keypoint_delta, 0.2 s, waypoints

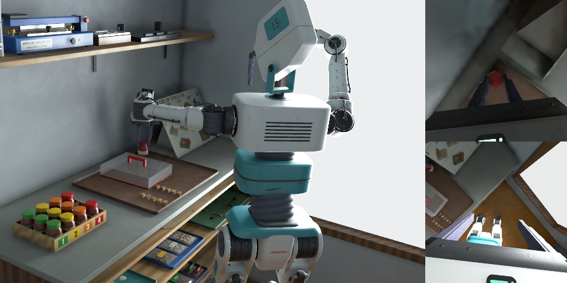R 263 401 1979, 0 100 0, 98 0 19, 128. L -278 755 2061, -7 97 23, 96 0 29, 40. Base. Camera 1679, 3 33 94, 100 -8 0

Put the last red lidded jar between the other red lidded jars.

L500488500490500497510500503 B500500500
